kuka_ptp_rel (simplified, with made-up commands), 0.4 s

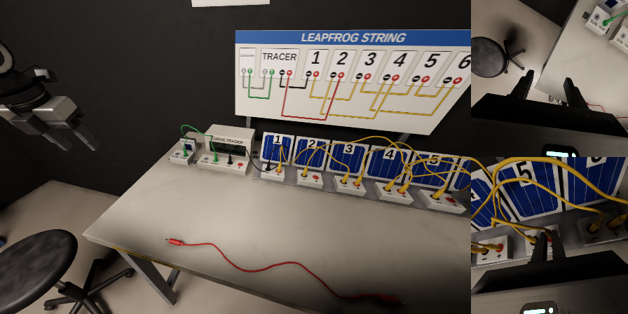R joints 96 95 -114 77 99 -27 -7, 441 -663 64, 69 -18 -70, -26 -97 -1, 10. L joints 126 70 -114 97 97 -85 25, 471 390 219, 26 0 -97, 0 -100 0, 60. Torso joints 432. Base. Head 0 37. Camera 127 0 439, 80 0 -60, 0 -100 0

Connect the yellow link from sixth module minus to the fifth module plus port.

R: PTP_REL {A1 -2.03, A2 -4.12, A3 -1.71, A4 -5.26, A5 5.47, A6 -2.25, A7 -3.51}
R: GRIP(0.0)
L: PTP_REL {A1 -0.04, A2 -0.40, A3 0.01, A4 -0.10, A5 0.04, A6 -0.03, A7 0.24}
